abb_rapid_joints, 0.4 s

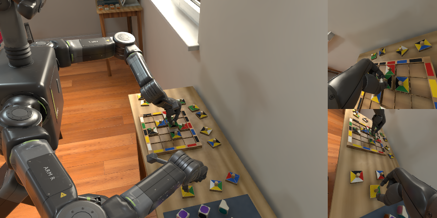R joints 78 66 -88 103 93 -43 -21, 476 -257 51, 0 0 -100, 61 79 0, 12, tips 15 28 125, 15 66 126, 7 44 74, -10 40 66, -22 39 59. L joints 90 20 -102 99 50 -93 117, 511 76 57, 0 0 -100, -83 -55 0, 1, tips 15 -35 124, 16 -58 126, 6 -44 64, -10 -42 58, -22 -41 53. Torso joints 254. Base. Camera 275 -806 781, 17 79 -58, 97 -22 -1
T_ROB_R: MoveAbsJ [77.6,66.1,-87.8,103.1,92.9,-43.2,-20.8], vmax, fine, tool0;
T_ROB_R: g_MoveTo 12.2;
T_ROB_R: Set_thumb [14.8,27.8,124.9];
T_ROB_R: Set_index [14.7,66.1,125.9];
T_ROB_R: Set_middle [6.6,44.0,73.9];
T_ROB_R: Set_ring [-10.1,40.3,66.0];
T_ROB_R: Set_little [-21.7,39.0,59.1];
T_ROB_L: MoveAbsJ [89.9,20.3,-102.4,99.4,49.8,-93.3,116.7], vmax, fine, tool0;
T_ROB_L: g_MoveTo 0.9;
T_ROB_L: Set_thumb [15.0,-35.2,124.5];
T_ROB_L: Set_index [15.7,-57.9,125.9];
T_ROB_L: Set_middle [6.3,-44.4,64.2];
T_ROB_L: Set_ring [-10.0,-41.8,57.9];
T_ROB_L: Set_little [-21.6,-40.9,52.8];
Set_torso [254.2];
Set_base [0.0,0.0,0.0];

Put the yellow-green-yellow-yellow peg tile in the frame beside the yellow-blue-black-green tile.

T_ROB_R: MoveAbsJ [77.6,65.8,-87.8,103.1,92.7,-43.2,-20.5], vmax, fine, tool0;
T_ROB_R: g_MoveTo 12.6;
T_ROB_R: Set_thumb [14.9,27.7,124.9];
T_ROB_R: Set_index [14.6,65.5,125.9];
T_ROB_R: Set_middle [6.5,44.0,74.1];
T_ROB_R: Set_ring [-10.1,40.4,65.9];
T_ROB_R: Set_little [-21.2,39.0,58.6];
T_ROB_L: MoveAbsJ [89.9,20.5,-102.4,99.5,49.8,-93.2,116.7], vmax, fine, tool0;
T_ROB_L: g_MoveTo 0.0;
T_ROB_L: Set_thumb [15.1,-44.4,121.6];
T_ROB_L: Set_index [17.0,-48.8,123.1];
T_ROB_L: Set_middle [6.3,-44.3,64.0];
T_ROB_L: Set_ring [-10.1,-42.0,57.7];
T_ROB_L: Set_little [-21.0,-40.4,52.9];
Set_base [0.1,0.0,0.0];
